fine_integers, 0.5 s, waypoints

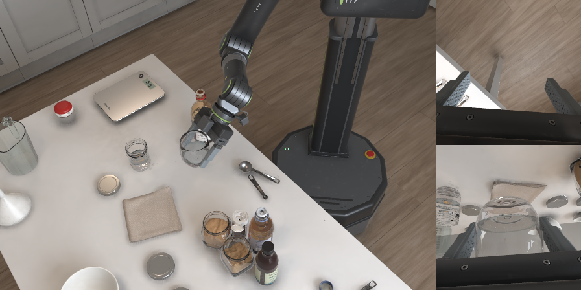R 489 -469 155, 46 -54 -71, 76 64 0, 87. L 641 234 195, 0 0 -100, 0 100 0, 110. Camera 1276 -253 1168, -62 -12 -77, -13 99 -5
48884,-46907,15539,10110,21720,-4173,8665,64091,23406,19522,4,-31392,-32,11000

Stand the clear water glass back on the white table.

48965,-45683,15534,9467,21984,-3887,7671,64069,23406,19546,5,-31406,-19,11000
